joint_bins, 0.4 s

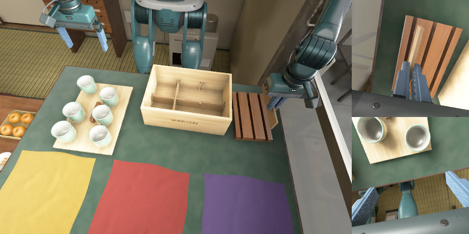R joints 88 59 -101 126 -98 81 -112, 357 -216 928, 0 0 -100, 0 -100 0, 110. L joints 82 64 -103 86 -93 69 -154, 467 408 853, 1 0 -100, 4 -100 0, 5. Torso joints 421. Base. Camera 847 132 1342, -52 -5 -85, -12 99 2

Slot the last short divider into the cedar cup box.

128 128 128 128 128 128 128 255 146 130 139 152 129 156 148 0 128 128 128 128
